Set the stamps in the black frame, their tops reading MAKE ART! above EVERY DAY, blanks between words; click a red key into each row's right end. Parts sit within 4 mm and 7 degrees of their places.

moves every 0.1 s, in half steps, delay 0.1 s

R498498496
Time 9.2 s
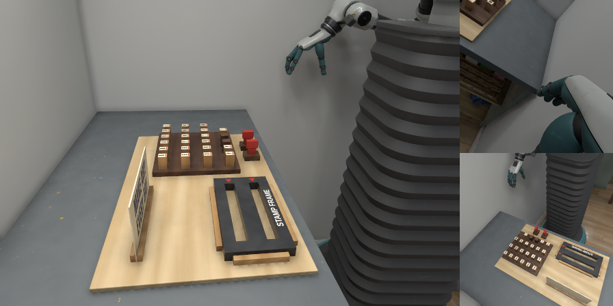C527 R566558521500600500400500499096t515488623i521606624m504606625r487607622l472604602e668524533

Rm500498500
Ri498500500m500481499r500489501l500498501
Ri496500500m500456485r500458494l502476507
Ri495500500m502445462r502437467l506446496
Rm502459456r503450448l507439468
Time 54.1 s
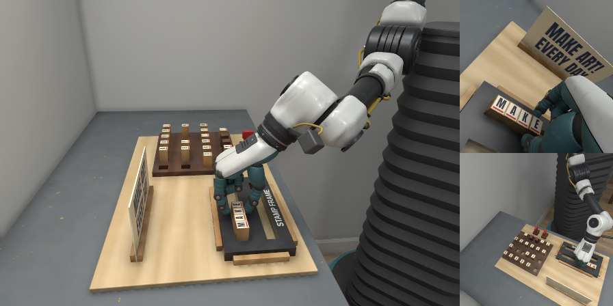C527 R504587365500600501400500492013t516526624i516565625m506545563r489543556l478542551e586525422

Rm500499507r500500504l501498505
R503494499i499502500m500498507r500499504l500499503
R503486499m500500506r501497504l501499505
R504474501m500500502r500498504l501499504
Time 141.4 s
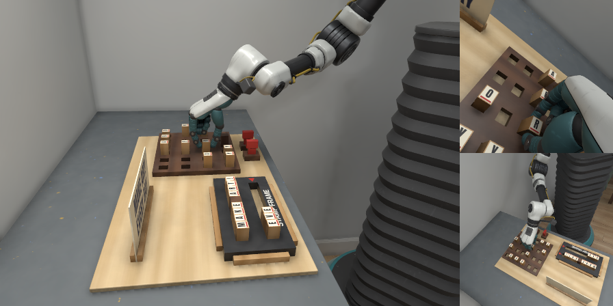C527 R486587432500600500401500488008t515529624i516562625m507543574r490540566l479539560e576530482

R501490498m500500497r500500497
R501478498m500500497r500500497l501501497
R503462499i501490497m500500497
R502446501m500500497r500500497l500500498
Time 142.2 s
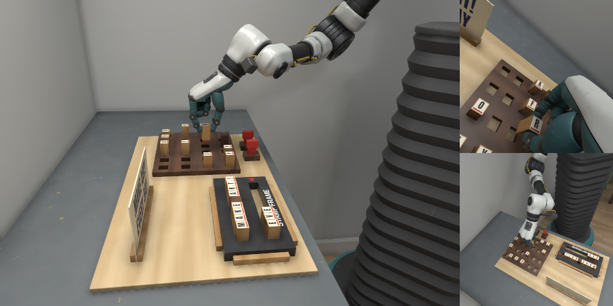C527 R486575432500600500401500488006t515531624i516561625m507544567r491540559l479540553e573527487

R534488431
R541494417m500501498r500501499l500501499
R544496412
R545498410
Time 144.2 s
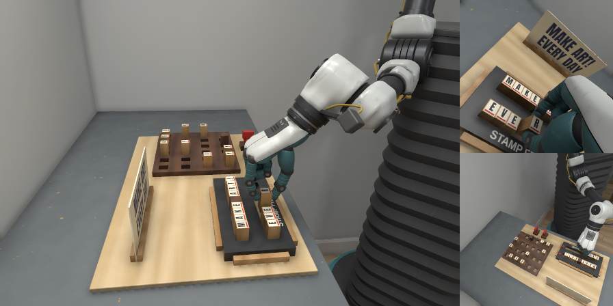C527 R516581367500600500401500488007t516531624i516561625m507545563r490542556l478542551e598532428

hold
R504500498
R505504496501502498500
R504510498
R503516499
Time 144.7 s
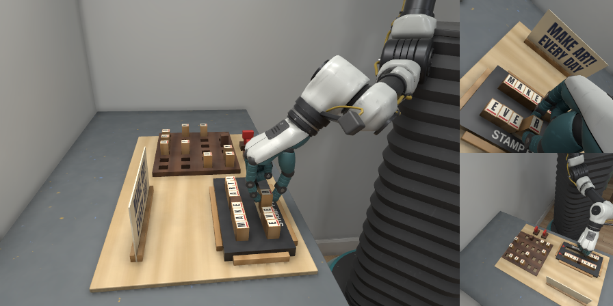C527 R517582367501600500401501488007t516531624i516561625m507545563r490542556l478542551e597532427

R502518501
R503516499
R502510497
R503504495
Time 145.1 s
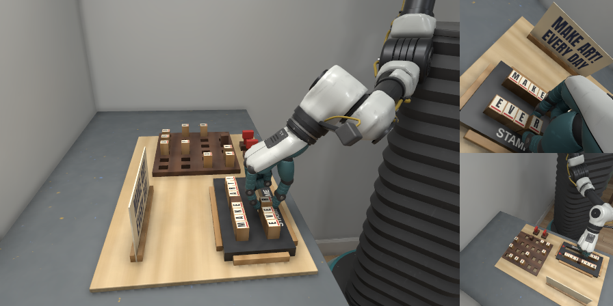C527 R517586367501600501401501489007t516531624i516561625m507545563r490542556l478542551e597531427

R503500495
hold
hold
Rt501508498i501493498r500501500
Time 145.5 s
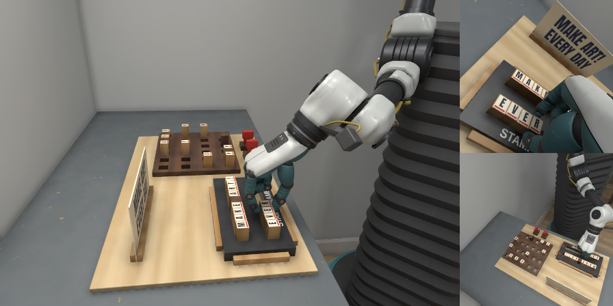C527 R517587366501600501401501489007t516531624i516561625m507545563r490542556l478542551e597531426

Rt500503499i500498499
Rt500499500i500501500r500499500
Rt500497500i500503500r500499500
Rt500495500i500504500
hold
Rt500498500i500503500m500499503r500499502l500499502
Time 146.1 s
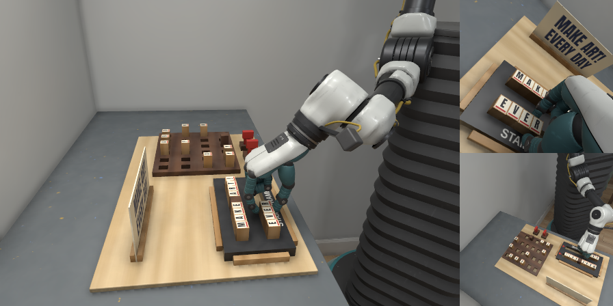C527 R517587366501600501401501489013t515527624i516565625m507545563r490542556l478542551e597531426

Rt500499500i500502500m500499507r500499503l500499503
Ri500502500m500498507r500499507l501498506
R502486501m499500506l500499504
R502474501m499500505r500500504l500500503
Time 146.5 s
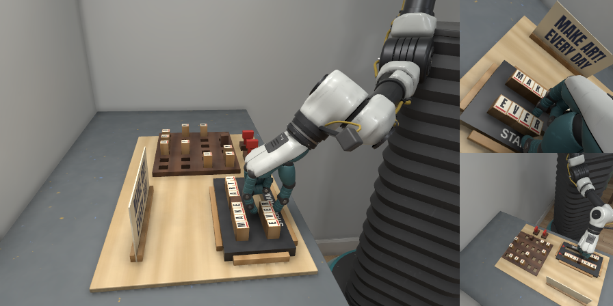C527 R517587366501600501401501489015t515525624i516568625m507543570r490540561l478540555e597531426

R502462504m500500502r500500502l500500502
R501458510i499500500m500500502r500500502
R493466524r500500502
R487478542l500500501
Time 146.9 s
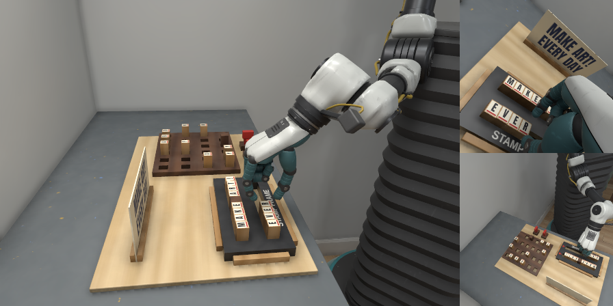C527 R517580367501600500401501489015t515525624i515569625m506543573r490540565l478540558e597532427

R481490564m500501501
R476494580l501499501
R473496588l501499501
R473496588
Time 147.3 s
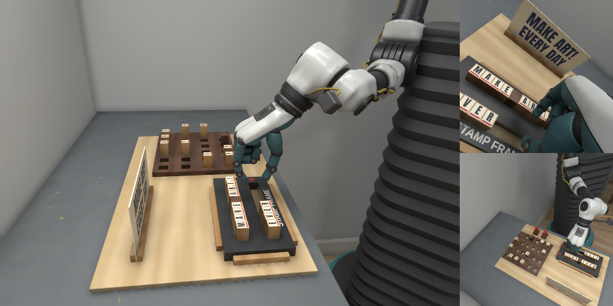C527 R512578381501600500401501489015t515525624i515569625m506543574r490540566l479539559e596535436

R473498588
R473498588499498502500
R474496586
R475496584
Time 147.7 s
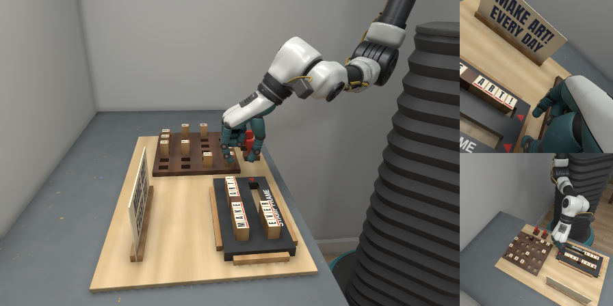C527 R506578400500600500401500488016t515525624i515569625m506544574r490540566l479539560e591538453

R477498571
R482502556
R488504536
R497504519
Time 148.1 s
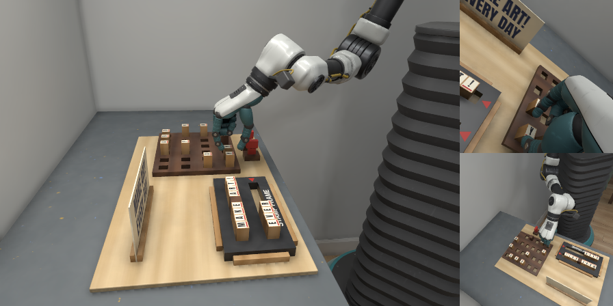C527 R501579414500600500401500488016t515525624i515569625m506544574r490540566l479539560e587537469

R500502507
hold
hold
hold
R500504500
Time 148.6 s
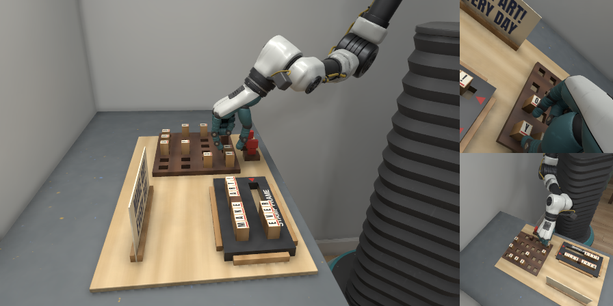C527 R501580415500600500401500488016t515525624i515569625m506544574r490540566l479539560e586536472

R500512500
R500522500
R503528499
R503522499
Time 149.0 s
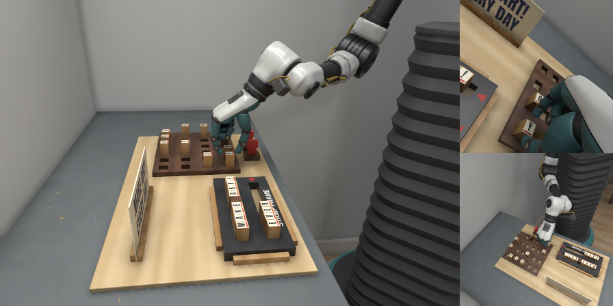C527 R501583416500600500401500488016t515525624i515569625m506544574r490540566l479539560e586536472

R503514499
R501506498
hold
hold
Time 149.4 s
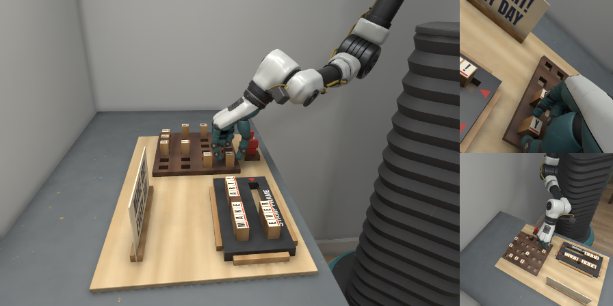C527 R501587416500600500401500488016t515525624i515569625m506544574r490540566l479539560e587537471

hold
Rt500503500i500496500
hold
Rt500503500i500496500
Rt500503500i500496500
Ri500496500
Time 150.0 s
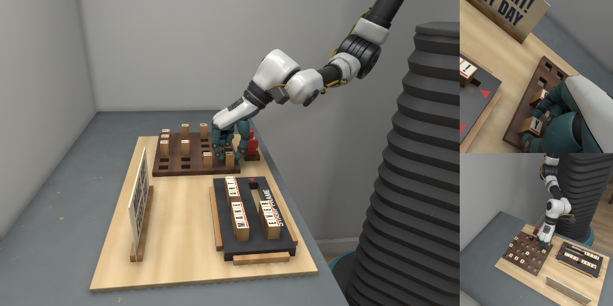C527 R501587415500600500401500488011t515528624i515566625m506544574r490540566l479539560e587537471

Rt500503500
Rt500501500
Rt500505499i501494498m500500498r500500499l500500499
Rt501509498i502490497m500500497r500500497l500500497
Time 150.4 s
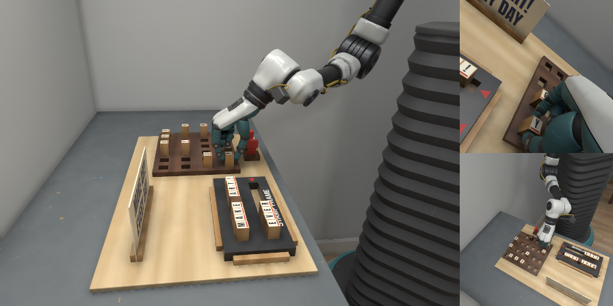C527 R501587415500600500401500488008t515530624i515563625m506544574r490540566l479539560e587537471

Rt501510497m500500497l501500497
R502490501t501511497i501490497m500500497r500500497
R502478501m500500497r500500497l501501498
R503462499m500500497l500500498
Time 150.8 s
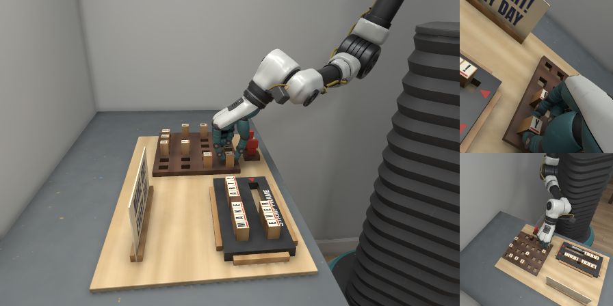C527 R501586416500600500401500488006t515531624i516561625m506544571r491540563l479539557e587537471

R501448498m500500497r500500497l500500498
R503442495m500500497r499500497l500500498
R505448489
R510462473m500500497r500501498l500501498
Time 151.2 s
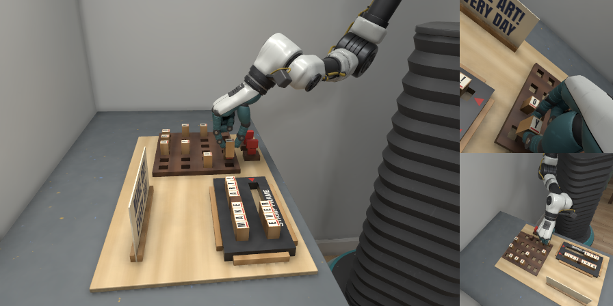C527 R501577415500600500401500488006t515531624i515561625m507544567r490540559l479539554e585536472

R516476453
R524486434
R530494422m500501498r499501499l500501499
R532496416
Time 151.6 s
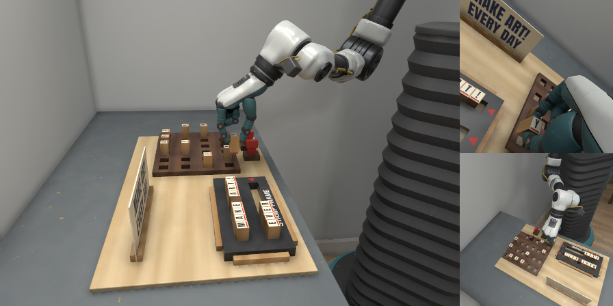C527 R504572407500600500401500488006t515531624i515561625m507544564r491541558l479540552e587537463

R531498413
R531498413r500501499l500501499
R533498414
R530500422
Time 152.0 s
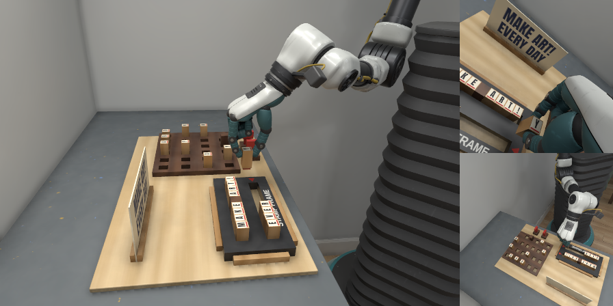C527 R510572389500600500401500488007t515531624i515561625m507545563r490542557l478542551e593537445

R525506433
R521518449
R515528467
R510532481
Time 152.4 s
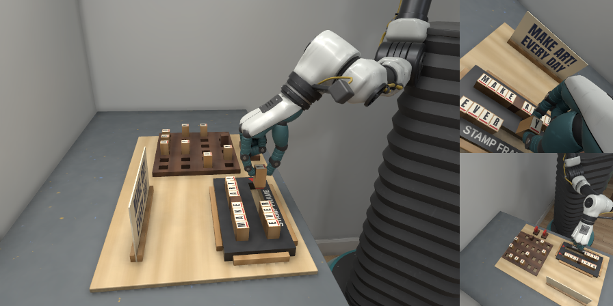C527 R515574374500600500401500488007t515531624i515561625m507545563r490542556l478542551e597534433

R506528492
R505520496
hold
R503500499
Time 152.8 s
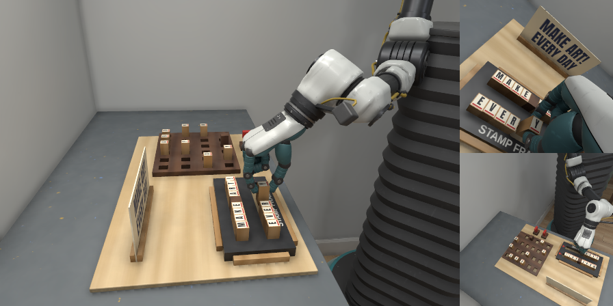C527 R516580372500600500401500488007t515531624i515561625m507545563r490542556l478542551e598534431

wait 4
R502496501
hold
R502496501
hold
hold
R503500499500502500500
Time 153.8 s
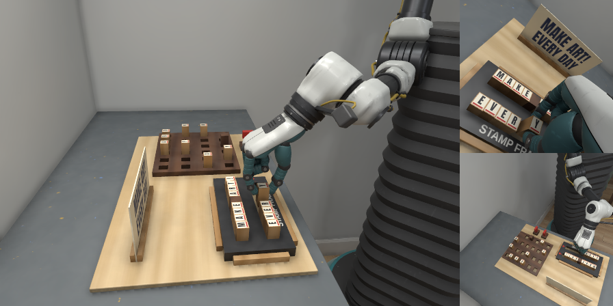C527 R516581372500600500401500488007t515531624i515561625m507545563r490542556l478542551e598534431

R504504498
R504510498
R503516499
R502518501
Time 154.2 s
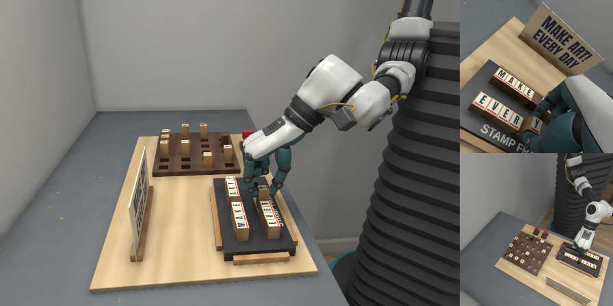C527 R516582371500600500401500489007t515531624i515561625m507545563r490542556l478542551e598533431

R502516501
R504510498
R503504495
hold
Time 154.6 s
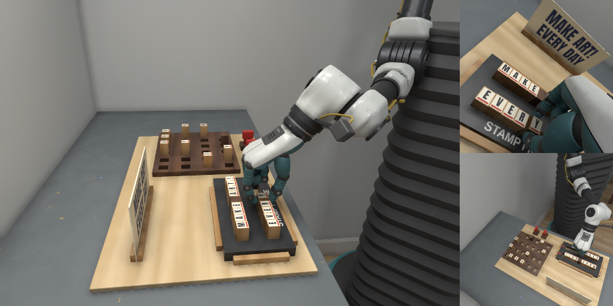C527 R516586371500600500401500489007t515531624i515561625m507545563r490542556l478542551e597533431

R502498497
hold
hold
hold
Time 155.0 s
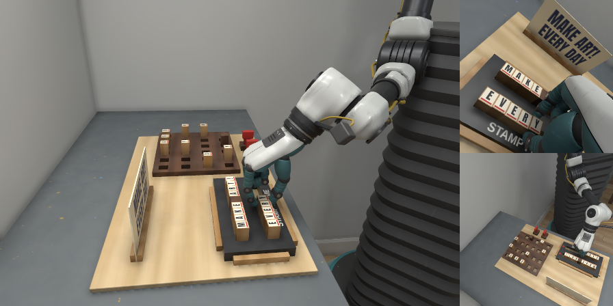C527 R516587370500600500401500489007t515531624i515561625m507545563r490542556l478542551e597533430

Rt501505499i501495499
Rt500499500i500499500
Rt500498500i500502500
Rt500496500i500504500
Rt500497500i500504500
Ri500504500m500500501r500500501l500500501
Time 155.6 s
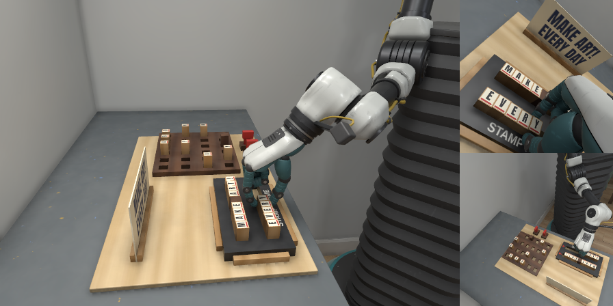C527 R516587370500600500401500489011t515528624i515563625m507545563r490542556l478542551e597533430

Rt500498500m500499505r500500503l500498503
Ri500502500m500499506r500499504l501497504
R503490499m500500506r500498507l501499503
R503480499r500499505l500500502
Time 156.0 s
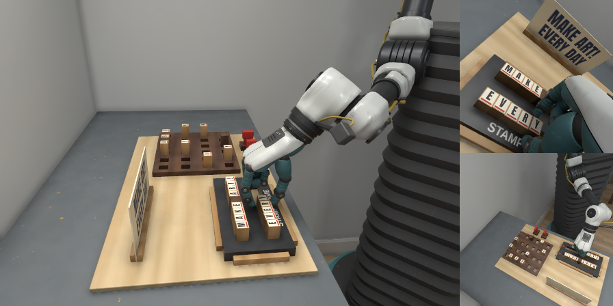C527 R516587370500600500401500489015t515526624i515568625m507544567r490542559l478540553e597533430

R502468501i500501500m499501503l500500502
R500460507r500500502
R497462522m500500502r500500502l500500502
R491474542500500500500
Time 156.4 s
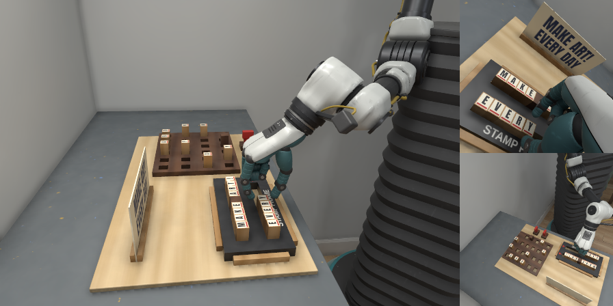C527 R516581371500600500401500489016t515525624i516569625m506545571r490541564l478540556e598533431

R485486567m500500502r500500501l500500502
R478492588m500500501
R474496605m500499501l501500501
R473496609m500499501
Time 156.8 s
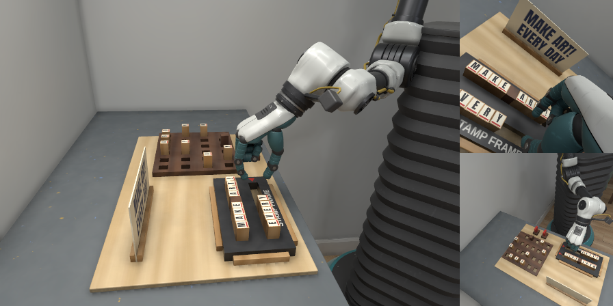C527 R513578384500600500401500489016t515525624i516569625m506545573r490540566l478540558e596537441

R473496609l501499501
R474496608
R474496608
R473496607
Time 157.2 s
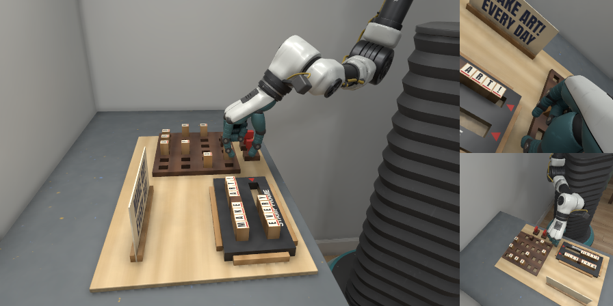C527 R507578407500600499401500488016t515525624i516569625m506544574r490540566l479539559e591538463

R473496607
R473496607502498501500
R475498596
R480500581
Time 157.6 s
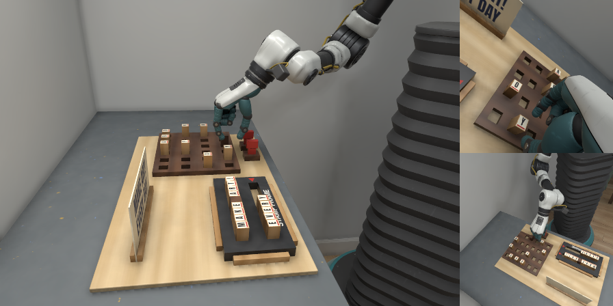C527 R501578429500600500401500488016t515525624i516569625m506544574r490540566l479539559e583531489

R487502556
R493504532
R497506515
hold
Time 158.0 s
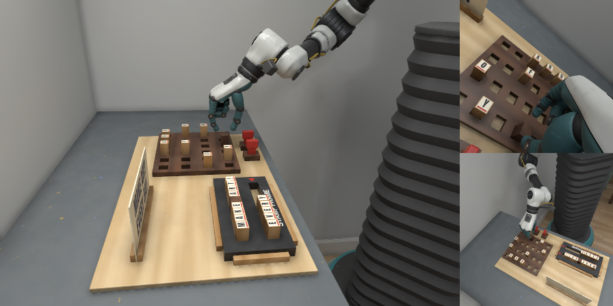C527 R498579443500600500401500488016t515525624i516569625m506544574r490540566l479539559e579522503

R500498500
hold
hold
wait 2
R501498496
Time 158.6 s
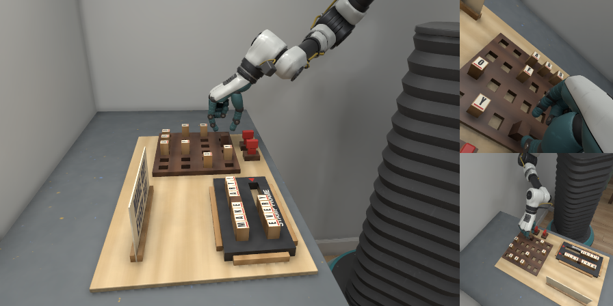C527 R497579443500600500401500488016t515525624i516569625m506544574r490540566l479539559e579522504

hold
hold
hold
R501506498
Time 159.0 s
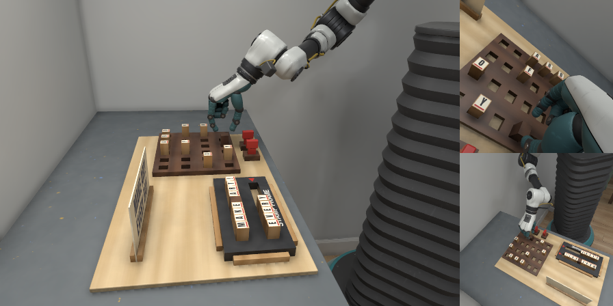C527 R497580443500600500401500488016t515525624i516569625m506544574r490540566l479539559e579522503

R501514498
R501524498
R501526498
R501524498
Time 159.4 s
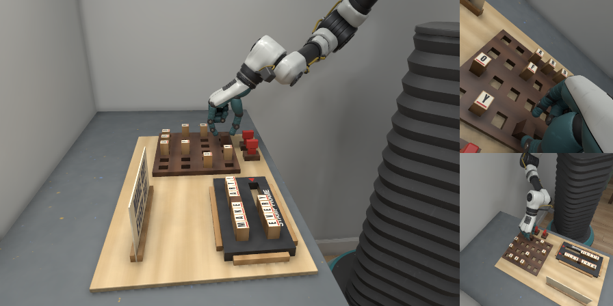C527 R497584443500600500401500488016t515525624i516569625m506544574r490540566l479539559e580524502

R501516498
hold
hold
R501498498
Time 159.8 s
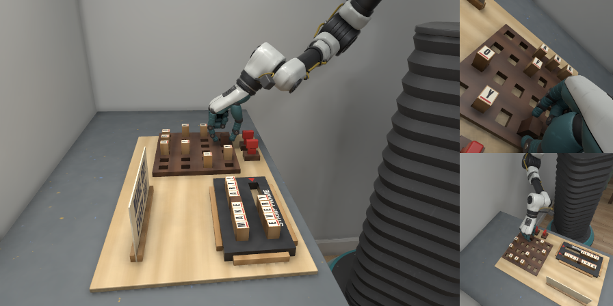C527 R497587443500600500401500488016t515525624i516569625m506544574r490540566l479539559e582526499

hold
Rt500504500i500496500
hold
Ri500496500
Rt500503500i500496500
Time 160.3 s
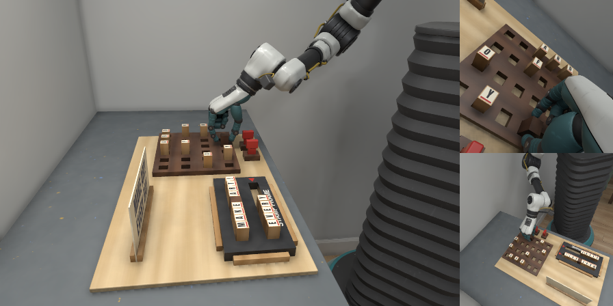C527 R497587443500600500401500488012t515528624i516567625m506544574r490540566l479539559e582526499

Rt500503500i500496500
Ri500497499
Rt501507498i501493498m500500497r500500498l500500498
Rt501511497i501490497r500500497
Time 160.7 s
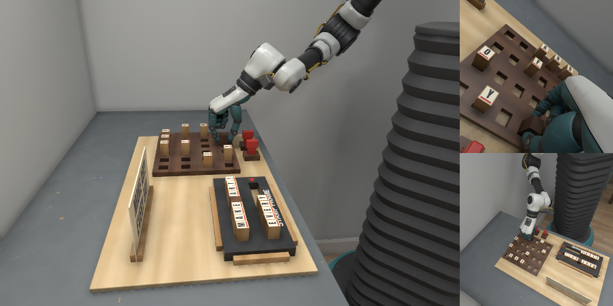C527 R497587443500600500401500488008t515530624i516563625m506544574r490540566l479539559e582526499

R501494498m500500497l501500497
R501484498m500500497r500500497
R501470498i501491497m500500497r500500497l501501497
R501454498m500500497
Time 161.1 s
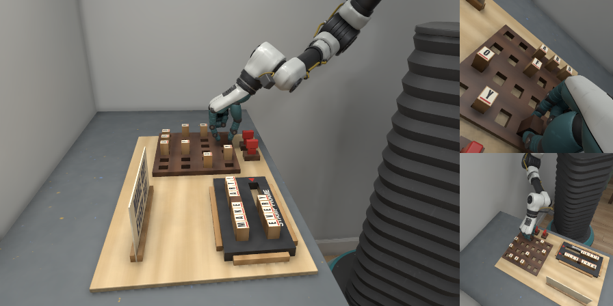C527 R497586443500600500401500488006t515531624i516562625m506544570r490540563l479539556e581525500

R502444497m500500497r500500497l500500498
R505446489m500500497l500500498
R508454477m500500497r500501497l500500498
R514468454
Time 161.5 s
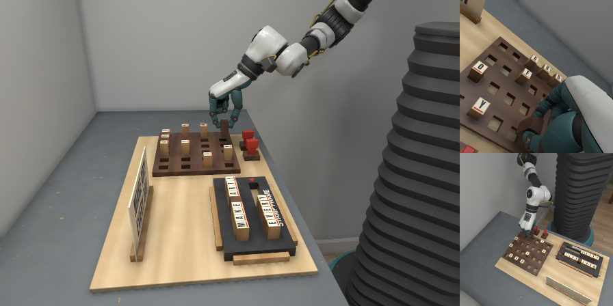C527 R498576442500600500401500488006t515531624i515562625m507544566r490540559l479540554e577520505

R520482429m500501498l500501499
R525492408t500510497m500501498r499501499l500501499
R529496394
R531498388
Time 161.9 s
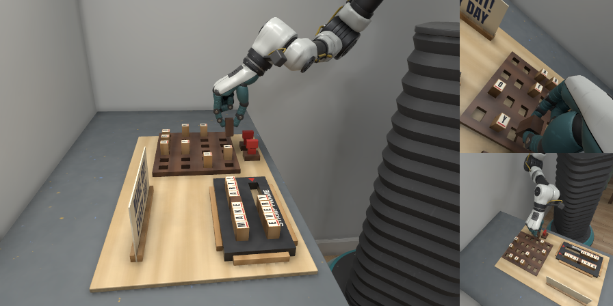C527 R501572429500600500401500488006t515531624i515562625m507545564r490541557l479541552e581529491

R531498388r500501499l500501499
R530498393
R530498393
R531498391
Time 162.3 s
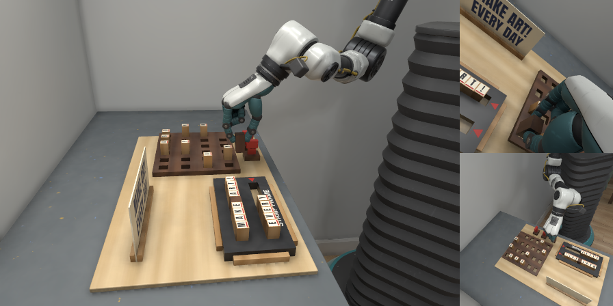C527 R507572406500600500401500488006t515532624i515562625m507545563r490542556l478542551e590538463

R532498394
R528504406
R524512424
R515522448
